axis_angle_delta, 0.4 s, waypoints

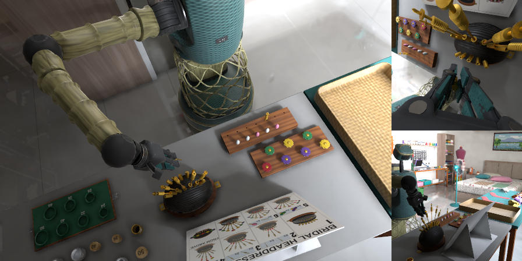R 715 -398 197, -2 42 -91, 0 -91 -42, 11. Base. Camera 1040 -317 1001, -44 4 -90, 35 93 -13

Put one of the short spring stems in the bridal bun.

position: 3.9 -12.9 0.7; rotation: 1.00 -0.06 -0.04 12.2; gripper: 0.0
base: 0.0 0.0 0.0
